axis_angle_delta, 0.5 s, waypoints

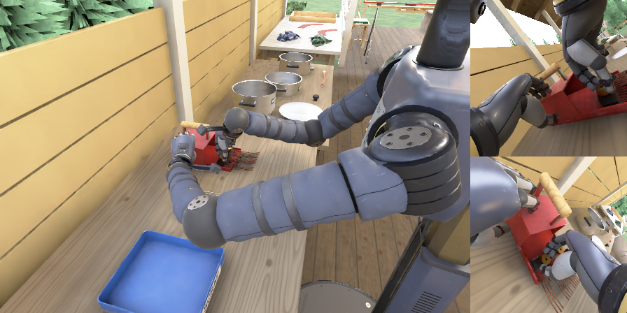R 553 -119 43, 2 -2 -100, 68 -73 3, 25, tips 15 27 124, 23 67 125, 6 66 125, -10 40 66, -22 39 59. L 650 -67 67, 35 -63 -69, -32 61 -72, 48, tips 15 -15 124, 21 -78 125, 3 -78 125, -12 -79 122, -28 -81 109. Base. Camera 157 630 628, 35 -74 -57, -91 -42 0

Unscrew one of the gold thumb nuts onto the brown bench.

right position: 0.2 0.0 -0.2; rotation: 0.02 0.03 1.00 7.6; gripper: 0.5; thumb: 0.1 0.9 -0.2; index: 0.0 -0.4 0.0; middle: 0.0 -0.4 -0.1; ring: 0.0 0.0 -0.3; little: 0.1 0.1 -0.2
left position: 0.0 0.2 -1.6; rotation: 0.74 0.67 0.08 2.1; gripper: 3.3; thumb: 0.0 0.1 0.0; index: -0.1 0.1 0.0; middle: 0.1 2.1 -0.5; ring: 0.0 -0.1 0.0; little: 0.0 0.0 0.0
base: 0.0 0.0 0.0
